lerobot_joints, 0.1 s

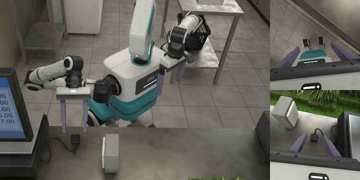R joints 79 134 -19 131 -68 101 -133, 195 -495 76, 49 -40 -78, -63 -77 0, 68. L joints 156 -1 -106 69 -24 101 -112, 301 -52 129, 0 0 -100, 0 -100 0, 128. Torso joints 97. Camera 833 -860 920, -51 56 -66, 70 71 6
{"right_j1.pos": 78.8, "right_j2.pos": 134.5, "right_j3.pos": -19.2, "right_j4.pos": 131.0, "right_j5.pos": -67.5, "right_j6.pos": 101.0, "right_j7.pos": -133.4, "right_grip.pos": 53, "left_j1.pos": 155.5, "left_j2.pos": -1.4, "left_j3.pos": -105.9, "left_j4.pos": 69.3, "left_j5.pos": -23.6, "left_j6.pos": 101.2, "left_j7.pos": -112.2, "left_grip.pos": 100, "t1.pos": 97.1}

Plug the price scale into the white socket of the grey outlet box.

{"right_j1.pos": 82.2, "right_j2.pos": 134.5, "right_j3.pos": -24.3, "right_j4.pos": 134.2, "right_j5.pos": -70.0, "right_j6.pos": 99.3, "right_j7.pos": -133.0, "right_grip.pos": 53, "left_j1.pos": 155.5, "left_j2.pos": -1.4, "left_j3.pos": -105.9, "left_j4.pos": 69.3, "left_j5.pos": -23.6, "left_j6.pos": 101.1, "left_j7.pos": -112.1, "left_grip.pos": 100, "t1.pos": 97.0}
